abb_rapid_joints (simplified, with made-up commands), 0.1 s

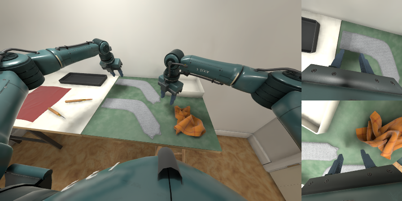R joints 89 15 -88 80 -92 91 -72, 503 -26 813, 2 1 -100, -68 -73 -2, 54. L joints 96 37 -100 58 91 -65 22, 676 305 833, 38 -4 -92, -2 -100 3, 46. Torso joints 244. Base. Camera 111 11 1176, 71 9 -70, 13 -99 0
T_ROB_R: MoveAbsJ [88.7,15.3,-87.7,80.4,-92.2,90.6,-72.3], v10, fine, tool0;
T_ROB_R: g_MoveTo 53.9;
T_ROB_L: MoveAbsJ [95.5,37.0,-100.1,58.2,91.0,-64.8,21.6], v10, fine, tool0;
T_ROB_L: g_MoveTo 45.6;
Set_torso [244.0];
Set_base [0.0,0.0,0.0];

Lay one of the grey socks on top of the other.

T_ROB_R: MoveAbsJ [87.7,6.9,-88.4,67.7,-93.9,88.4,-66.9], v600, fine, tool0;
T_ROB_L: MoveAbsJ [90.3,34.7,-97.7,47.8,91.1,-57.1,13.6], v500, fine, tool0;
Set_base [-0.1,0.0,0.0];
